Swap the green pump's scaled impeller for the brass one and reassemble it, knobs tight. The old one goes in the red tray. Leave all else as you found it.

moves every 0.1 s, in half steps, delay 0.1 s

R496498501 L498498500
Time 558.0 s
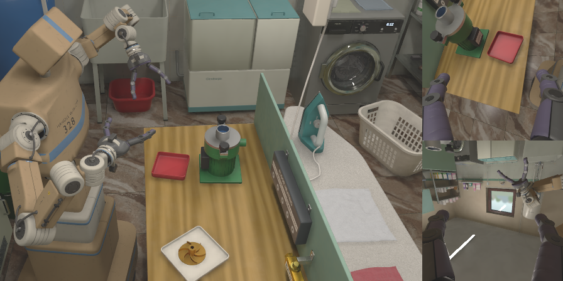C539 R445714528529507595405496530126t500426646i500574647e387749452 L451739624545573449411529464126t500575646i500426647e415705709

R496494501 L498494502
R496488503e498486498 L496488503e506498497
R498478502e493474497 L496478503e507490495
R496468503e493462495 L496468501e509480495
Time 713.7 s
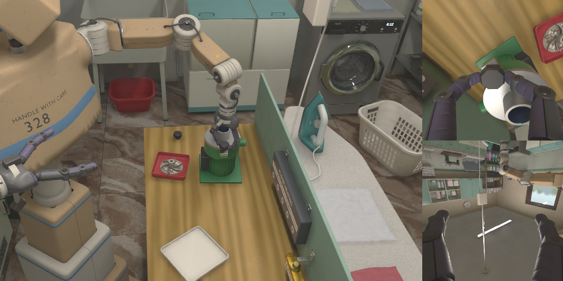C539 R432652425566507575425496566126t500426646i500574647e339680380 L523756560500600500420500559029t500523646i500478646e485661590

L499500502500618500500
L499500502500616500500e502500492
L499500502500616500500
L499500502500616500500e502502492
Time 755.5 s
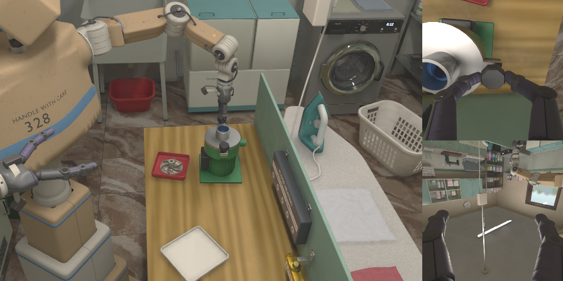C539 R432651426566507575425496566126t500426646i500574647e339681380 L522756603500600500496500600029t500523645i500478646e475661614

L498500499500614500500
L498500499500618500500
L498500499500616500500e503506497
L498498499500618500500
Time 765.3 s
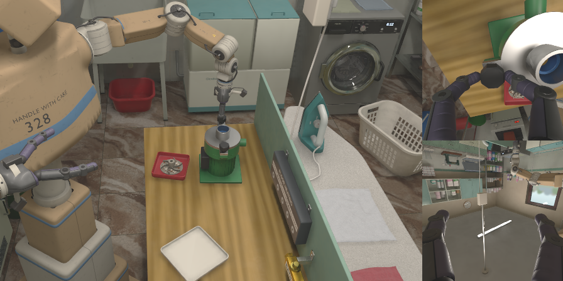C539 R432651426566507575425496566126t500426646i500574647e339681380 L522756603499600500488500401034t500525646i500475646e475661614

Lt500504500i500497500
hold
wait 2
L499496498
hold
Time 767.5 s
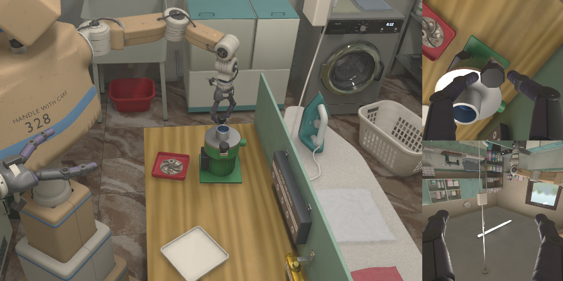C539 R432651426566507575425496566126t500426646i500574647e339681380 L522756603500600500569500573042t500530646i500471647e474666615

L496496501500386500500
L496496499500384500500e505498495
L498496499500384500500
L498496499500384500500
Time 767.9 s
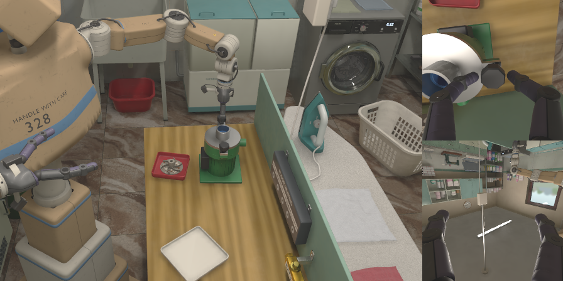C539 R432651426566507575425496566126t500426646i500574647e339681380 L522756603500600500492500600042t500530646i500471647e474667615

L496498501500386500500e505498495
L496498501500386500500
L498496499500384500500
L498498499500386500500e502502494
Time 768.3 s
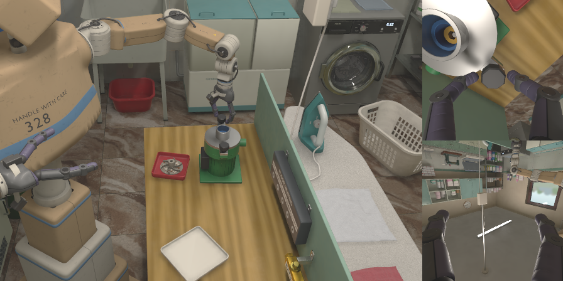C539 R432651426566507575425496566126t500426646i500574647e339681380 L522756603500600500421500562042t500530646i500471647e474667615

L496496499500384500500
L496496499500384500500e501496496
L496496501500386500500
L498496499500392500500t500494500i500505500
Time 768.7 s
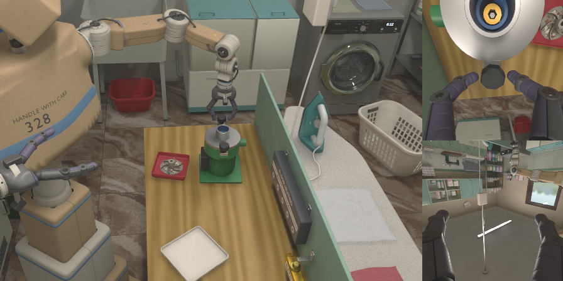C539 R432651426566507575425496566126t500426646i500574647e339681380 L522756602500600500401500483042t500530646i500471647e474667615

L496498501500422500500
L496498501501458498500t500494500i500505500
L498498501501484498500t500494500i500505500
Lt500496499i500505499
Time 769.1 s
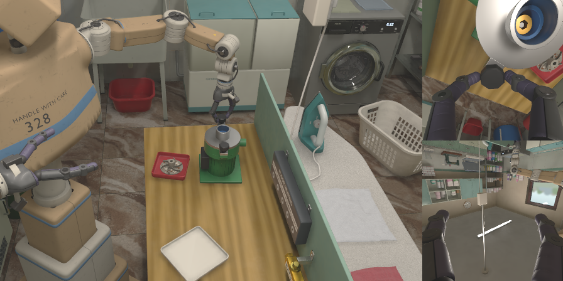C539 R432651426566507575425496566126t500426646i500574647e339681380 L522756603500600500421500439033t500525646i500475647e474668615

L498496499t500489496i500515495
L498496499500500500500t500482493i500525490
Lt500480492i500528488
L498496499500508500500t500479492i500529488
L498496499500546500500
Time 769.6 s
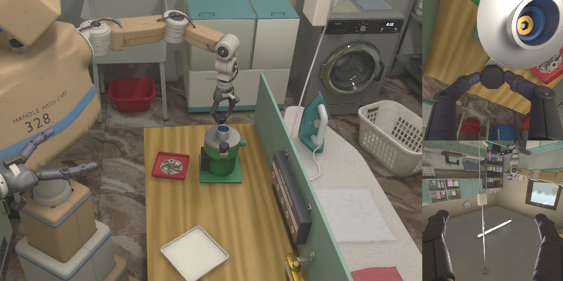C539 R432651426566507575425496566126t500426646i500574647e339681380 L522756603500600500421500438029t500523646i500477646e474668615

L498496499500588500500
L498496499500610500500
L498496499500616500500e506486493
L498496499500614500500
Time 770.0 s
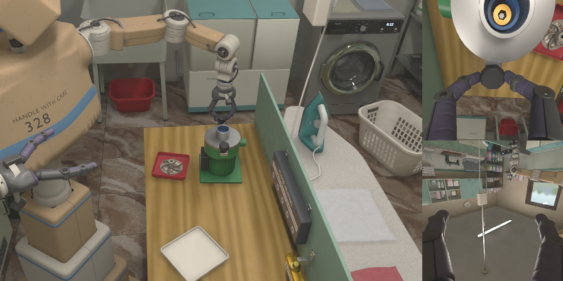C539 R432651426566507575425496566126t500426646i500574647e339681380 L522756603500600500401500487029t500523646i500478646e474668615

L498496499500616500500
L498496499498616499500
L498496499498612499500
L498496499501614498500
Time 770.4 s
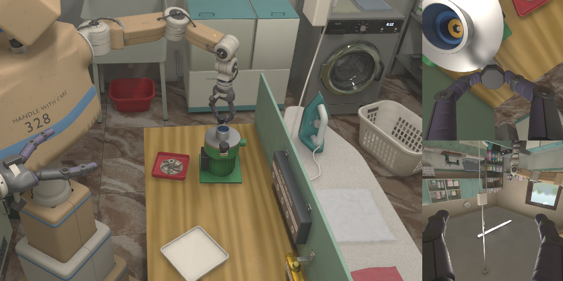C539 R432651426566507575425496566126t500426646i500574647e339681380 L522756603500600500423500564029t500523646i500478646e474666615

L498496499501614498500
L498496499500616500500e506490493
L499496498500614500500
L499496498500614500500
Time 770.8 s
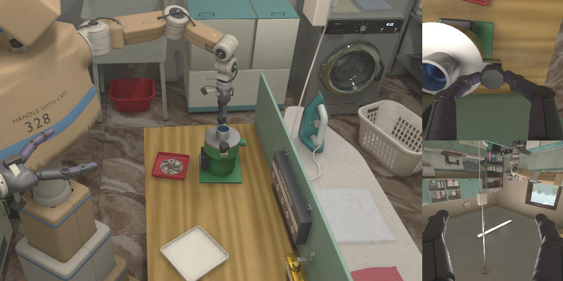C539 R432651426566507575425496566126t500426646i500574647e339681380 L522756603500600500496500600029t500523646i500477646e474664615

L499496498500614500500
L499496498500616500500e505486489
L499496498500616500500
L499496498500616500500
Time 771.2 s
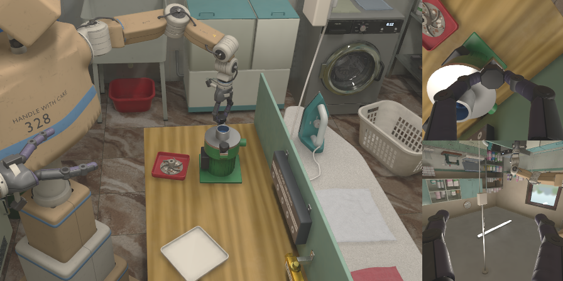C539 R432651426566507575425496566126t500426646i500574647e339681380 L522756603500600500571500571029t500523646i500477646e475662614

L497496497498614499500e501506498
L497496497498616499500
L496496499501614498500
L497496497501616498500
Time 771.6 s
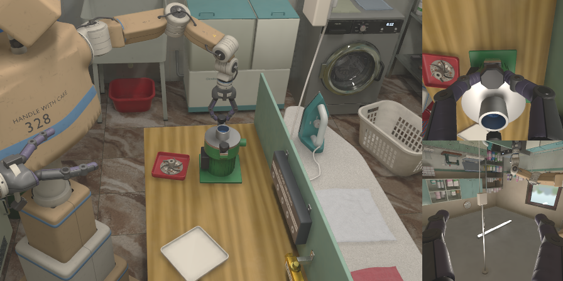C539 R432651426566507575425496566126t500426646i500574647e340681380 L522756603500600500600500495029t500522646i500477646e475662614

L497496497500614500500e505502495
L496496499500616500500
L496496499500616500500
L496496499500614500500e503506497
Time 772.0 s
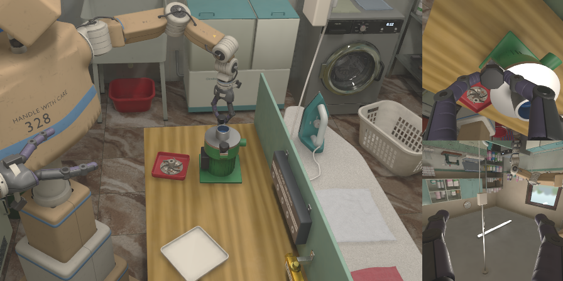C539 R432651426566507575425496566126t500426646i500574647e339681380 L522756603500600500563500422029t500522646i500477646e475661614

L496496499500606500500t500485494i500522492
L496496499500576500500t500495498i500508498
L496496499500544500500t500501500i500499500
L496496499500518500500t500503500i500497500
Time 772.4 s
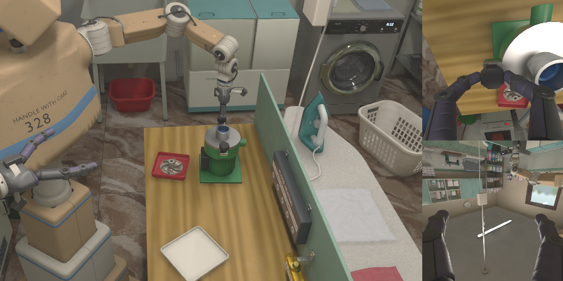C539 R432651426566507575425496566126t500426646i500574647e339681380 L522756603500600500496500400029t500523646i500477646e475661614

Lt500505500i500496500
Lt500506500i500495500
hold
L498496501498492499500t500502500i500499500
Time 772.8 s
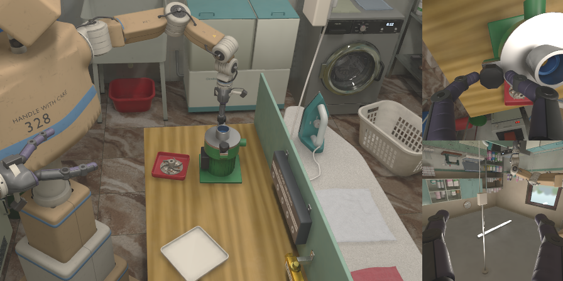C539 R432651426566507575425496566126t500426646i500574647e339681380 L522756602500600500487500401039t500528646i500472647e475661614

L498496501500452500500
L498498501500410500500
L498498501500390500500
L498498501500386500500
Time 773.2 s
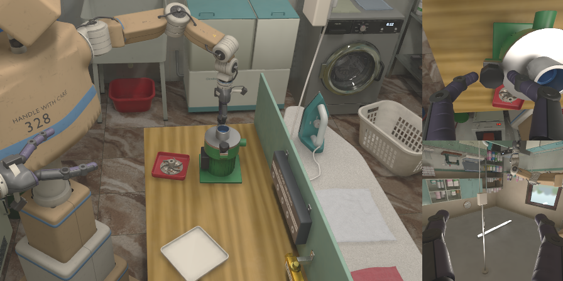C539 R432651426566507575425496566126t500426646i500574647e339681380 L522756602500600500520500402042t500530646i500471647e475662614

L496496499500386500500
L496496499500384500500
L498498499500386500500
L496498501500384500500
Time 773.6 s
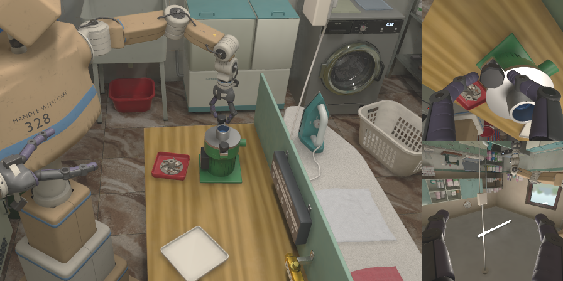C539 R432651426566507575425496566126t500426646i500574647e339681380 L522756603500600500586500449042t500530646i500471647e474664615

L496496499500386500500
L496496499500384500500e503504497
L498498501500386500500
L498496499500386500500
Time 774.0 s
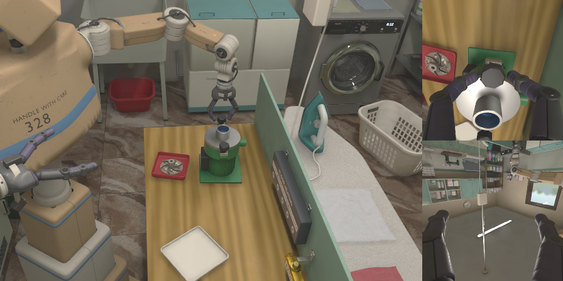C539 R432651426566507575425496566126t500426646i500574647e339681380 L522756603500600500596500529042t500530646i500471647e474666615

L498496501500386500500
L496498499500386500500
L496498501500386500500
L498496501500386500500e506498493
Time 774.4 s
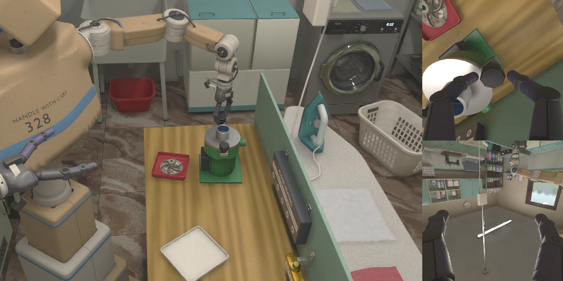C539 R432651426566507575425496566126t500426646i500574647e339681380 L522756603500600500543500591042t500530646i500471647e474668616

L498496501500386500500
L499496498500386500500
L496498499500384500500e504500495
L496498499500384500500
